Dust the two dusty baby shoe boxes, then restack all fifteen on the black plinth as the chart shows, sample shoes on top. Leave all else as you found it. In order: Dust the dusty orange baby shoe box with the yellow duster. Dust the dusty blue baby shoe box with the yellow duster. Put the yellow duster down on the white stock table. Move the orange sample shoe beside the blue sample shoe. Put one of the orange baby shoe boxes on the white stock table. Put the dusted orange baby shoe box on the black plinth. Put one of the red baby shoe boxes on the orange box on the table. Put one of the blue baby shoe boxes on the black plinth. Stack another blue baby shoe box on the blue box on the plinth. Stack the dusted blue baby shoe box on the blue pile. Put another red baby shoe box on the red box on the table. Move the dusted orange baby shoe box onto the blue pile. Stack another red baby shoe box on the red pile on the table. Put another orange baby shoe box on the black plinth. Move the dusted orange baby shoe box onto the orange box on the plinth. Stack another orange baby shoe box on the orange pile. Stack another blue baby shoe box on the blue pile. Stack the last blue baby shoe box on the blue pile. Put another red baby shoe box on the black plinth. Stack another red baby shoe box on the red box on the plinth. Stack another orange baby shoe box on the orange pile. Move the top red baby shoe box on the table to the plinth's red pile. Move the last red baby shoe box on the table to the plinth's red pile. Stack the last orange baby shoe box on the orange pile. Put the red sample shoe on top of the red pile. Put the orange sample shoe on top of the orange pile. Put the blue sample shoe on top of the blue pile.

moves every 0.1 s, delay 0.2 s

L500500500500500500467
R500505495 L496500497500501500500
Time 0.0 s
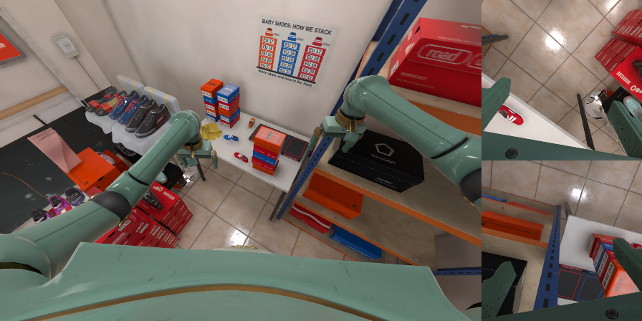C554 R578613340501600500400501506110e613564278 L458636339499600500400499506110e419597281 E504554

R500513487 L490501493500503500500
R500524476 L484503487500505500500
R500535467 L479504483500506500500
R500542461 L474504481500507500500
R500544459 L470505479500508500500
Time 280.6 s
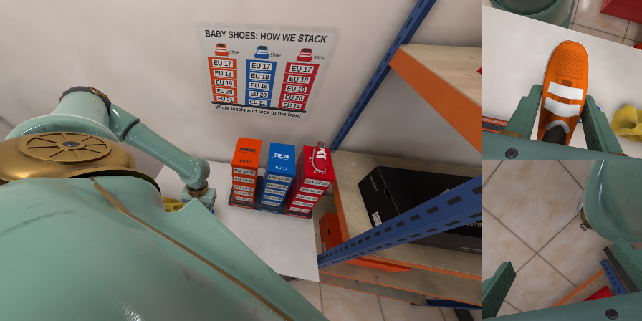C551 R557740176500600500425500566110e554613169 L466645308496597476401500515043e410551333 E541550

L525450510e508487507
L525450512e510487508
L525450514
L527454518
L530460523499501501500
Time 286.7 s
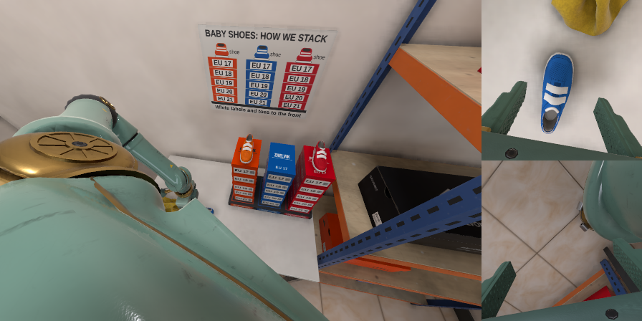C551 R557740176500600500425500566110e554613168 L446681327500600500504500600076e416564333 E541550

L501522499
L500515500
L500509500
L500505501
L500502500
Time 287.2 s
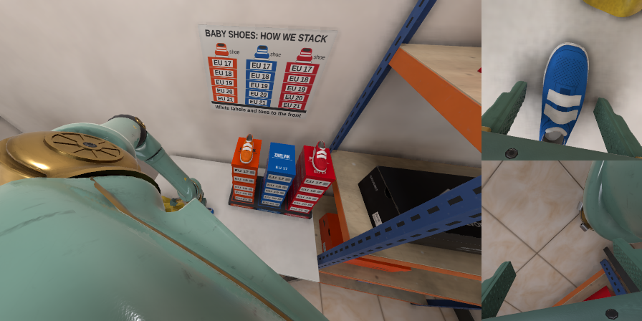C551 R557740176500600500425500566110e554613168 L449695326500600500503500600076e423573332 E541550

hold
hold
L500500500500500500491
hold
L500500500500500500491
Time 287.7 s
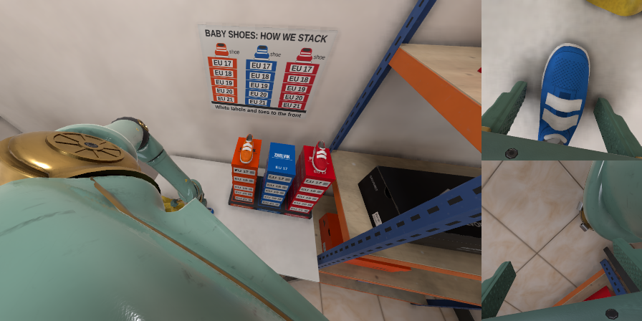C551 R557740176500600500425500566110e554613168 L449696326500600500504500600076e423574332 E541550

hold
L500499500500500500491
hold
L500500500500500500491
L500500500
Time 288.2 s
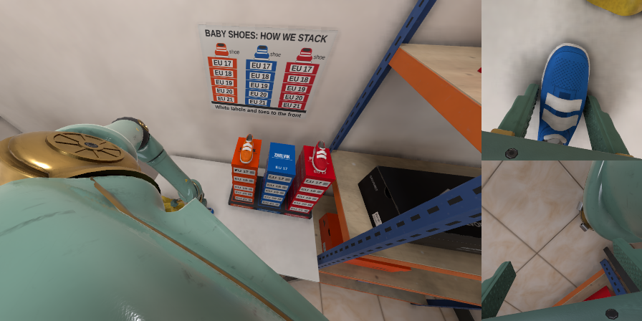C551 R557740176500600500425500566110e554613168 L449696326500600500504500600051e423574332 E541550

L500500500500500500491
hold
L500499500
L500495500
L500490500
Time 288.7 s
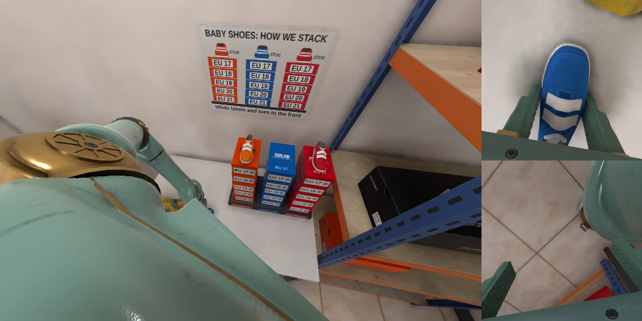C551 R557740176500600500425500566110e554613168 L449696326500600500504500600045e423574332 E541550

L500485500
L500483500e493486503
L500484500e494487503
L500487500e495490502
L500493499
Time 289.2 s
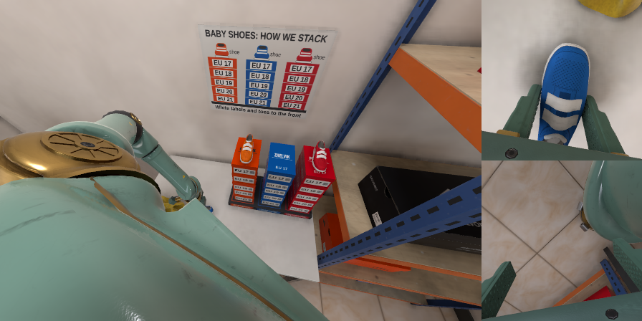C551 R557740176500600500425500566110e554613168 L449688326500600500504500600045e420568333 E541550

hold
hold
L507492495500497500500
L515483488500495500500
L524474482500492500500
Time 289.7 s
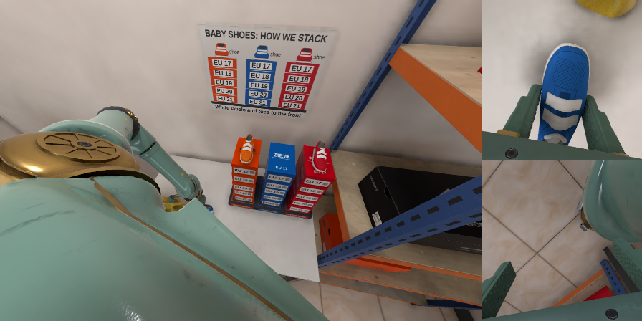C551 R557740176500600500425500566110e554613168 L450686325500600500502500600045e419566333 E541550

L531467478500489500500
L534463477500488500500
L535462478500488500500
L535461480500488500500
L535460482499487500500
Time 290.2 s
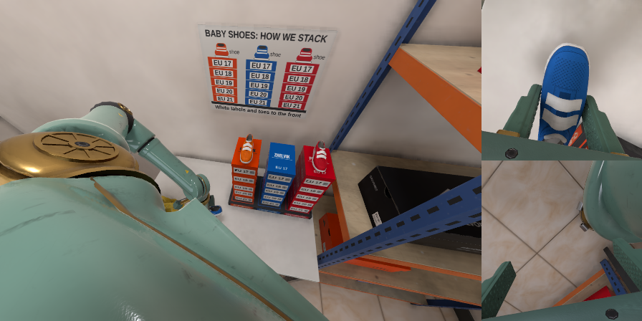C551 R557740176500600500425500566110e554613168 L466668315500600501483499599045e418563334 E541550

L535459484499487501500e519498510
L536458487500487501500e524497513
L536458490500486500500
L535457492499486500500
L534456496499486501500
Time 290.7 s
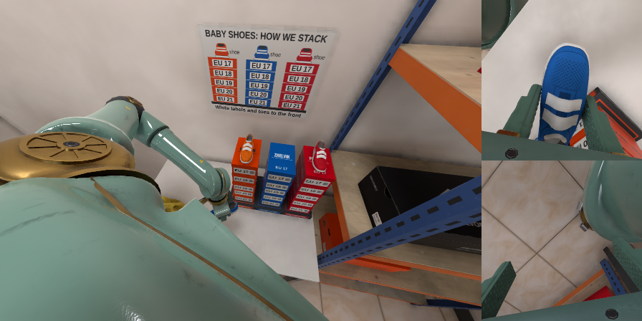C551 R557740176500600500425500566110e553613168 L484646307500600501460500591045e427562339 E541550

L534456499500486501500
L534455503500485500500
L533455506500485500500
L532455510500485501500
L533458514500485501500
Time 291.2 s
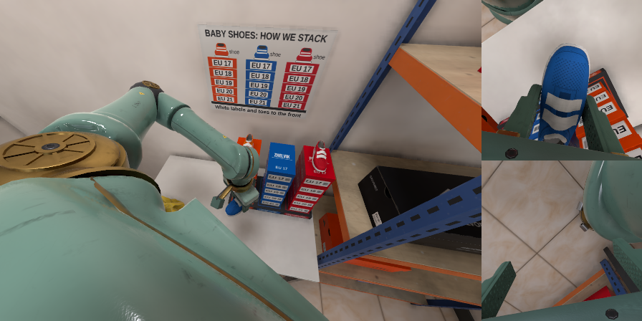C551 R557740176500600500425500566110e553613168 L502623307500600500437500577045e442554345 E541550

L535466520500483500500
L536476527500482500500
L536485534500481500500
L535492539500481499500
L532496543501482499500
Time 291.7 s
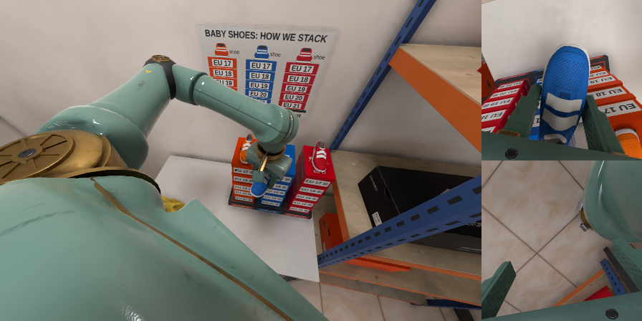C551 R557740176500600500425500566110e554613168 L520607319499600500416499554045e456543348 E541550

L530497547501482499500
L527498550501483499500
L523502548501485499500
L516513537501489500500
L509523523501494500500
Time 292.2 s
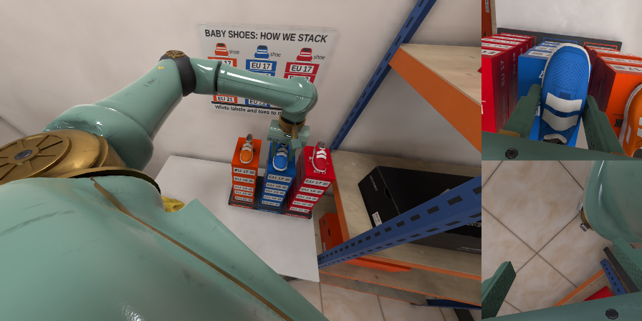C551 R557740176500600500425500566110e553613168 L537606346500600499403500522045e464542347 E541550

L504523511
L500517504501499499500
L499511501
L499507500501500500525
hold
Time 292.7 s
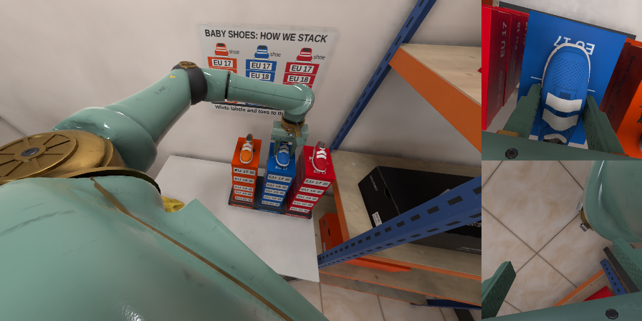C551 R557740176500600500425500566110e554613168 L538615350500600500402500518045e468547346 E541550

hold
hold
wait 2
L500492500
L499483500
L497470500
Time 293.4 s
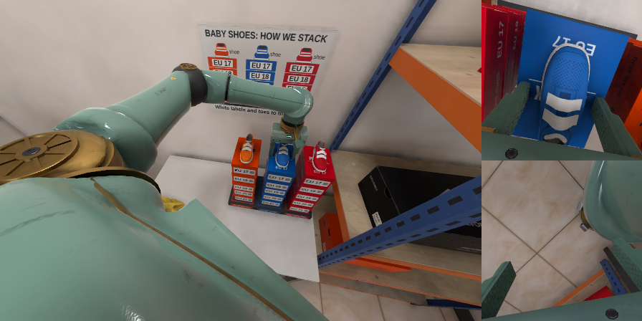C551 R557740176500600500425500566110e554613168 L538616350500600500402500518070e468547346 E541550

L493461499
L479463499
L463473498499500500540
L452485498
L447494498
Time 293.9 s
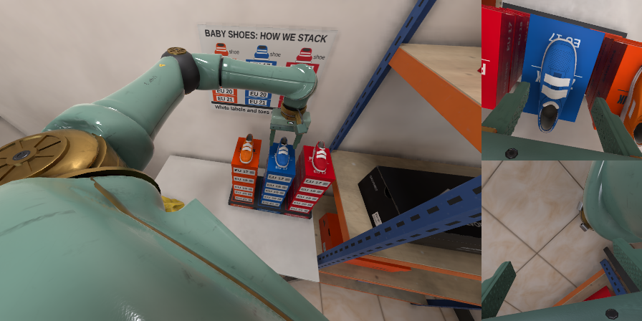C551 R557740176500600500425500566110e553613168 L532599350500600501402500518072e457538348 E541550

L446499497
L446500496
L447500496
L446500497
L445501497
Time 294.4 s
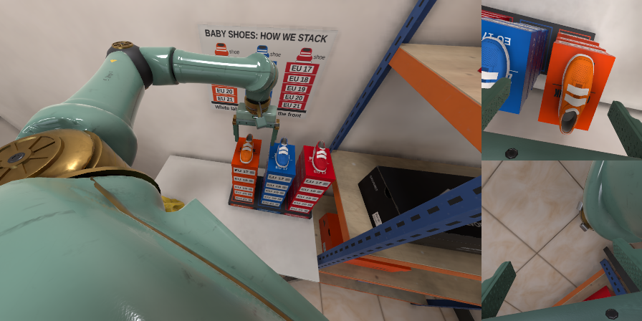C551 R557740176500600500425500566110e553613168 L505597348501600500402501518110e430537344 E541550

L445502497
L449508497
L453517498
L463532498
L476543499
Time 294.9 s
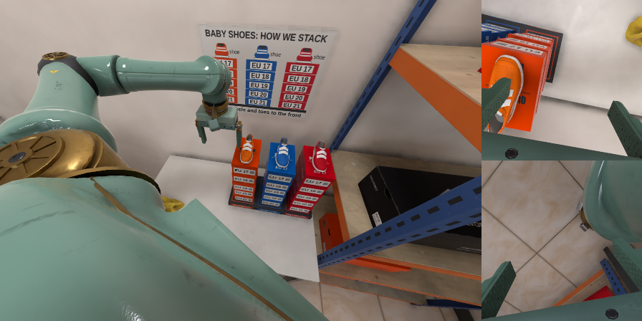C551 R557740176500600500425500566110e554613168 L477599347501600500402501519110e405539330 E541550

L487549499
L495549500
L498544500
L500534500
L500518499
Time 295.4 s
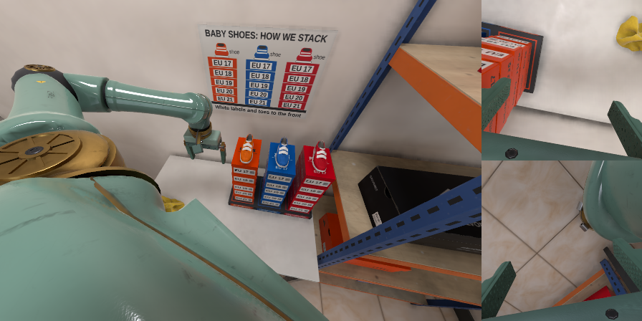C551 R557740176500600500425500566110e554613168 L468623346500600499402500518110e404543329 E541550

hold
L500500500
hold
hold
hold
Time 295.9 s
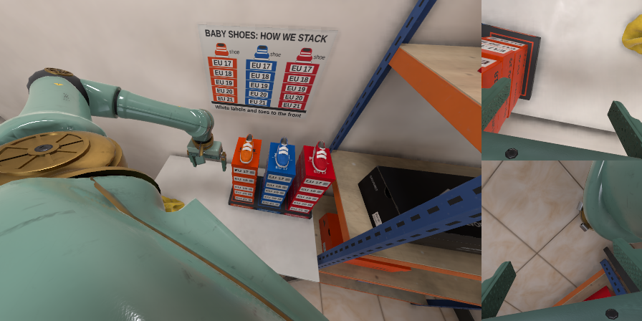C551 R557740176500600500425500566110e554613168 L468630346500600500402500518110e405544330 E541550

hold
hold
hold
hold
hold
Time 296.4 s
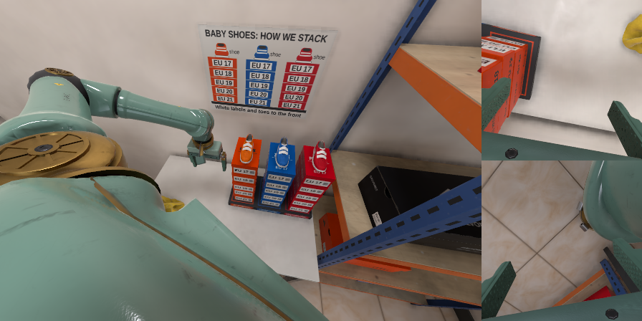C551 R557740176500600500425500566110e554613168 L468630346500600500402500518110e405544330 E541550

hold
hold
hold
hold
hold
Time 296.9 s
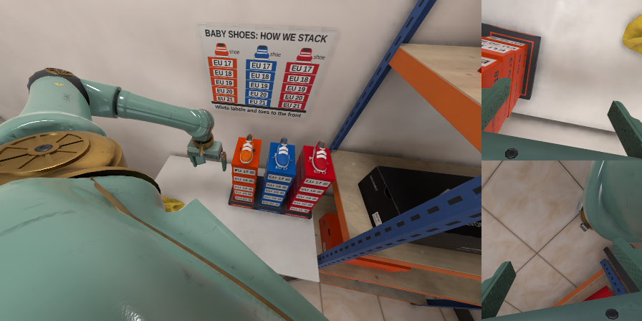C551 R557740176500600500425500566110e554613168 L468630346500600500402500518110e405544330 E541550

done
